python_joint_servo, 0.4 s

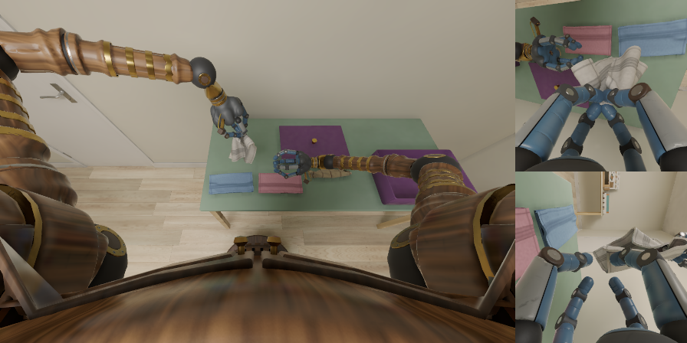R joints 53 65 -136 76 9 58 81, 567 -104 982, 0 100 -9, 71 6 70, 45, tips 0 -32 179, 32 0 179, 0 32 179, -32 0 179. L joints 44 102 -107 117 99 -52 22, 601 73 1203, 2 -32 -95, -69 68 -24, 6, tips 0 14 175, 10 4 174, -2 -12 173, -13 -2 174. Torso joints 560. Base. Head 0 62. Camera 102 -1 1785, 46 0 -89, 0 -100 0
right.servo_j([0.929, 1.136, -2.368, 1.323, 0.158, 1.021, 1.411])
right.gripper.move(0.045)
right.move_thumb(0.000, -0.032, 0.179)
right.move_index(0.032, 0.000, 0.179)
right.move_middle(0.000, 0.032, 0.179)
right.move_ring(-0.032, 0.000, 0.179)
left.servo_j([0.764, 1.773, -1.871, 2.045, 1.726, -0.900, 0.385])
left.gripper.move(0.006)
left.move_thumb(0.000, 0.014, 0.175)
left.move_index(0.010, 0.004, 0.174)
left.move_middle(-0.002, -0.012, 0.173)
left.move_ring(-0.013, -0.002, 0.174)
torso.move(0.560)
base.move(0.000, 0.000, 0.000)
head.move(0.000, 1.083)

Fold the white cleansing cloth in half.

right.move_index(0.033, 0.000, 0.179)
left.servo_j([0.808, 1.776, -1.844, 2.109, 1.734, -0.884, 0.420])
left.gripper.move(0.000)
left.move_thumb(0.000, 0.002, 0.167)
left.move_index(-0.007, 0.000, 0.162)
left.move_middle(0.000, 0.005, 0.162)
left.move_ring(0.006, 0.000, 0.162)
head.move(0.002, 1.083)
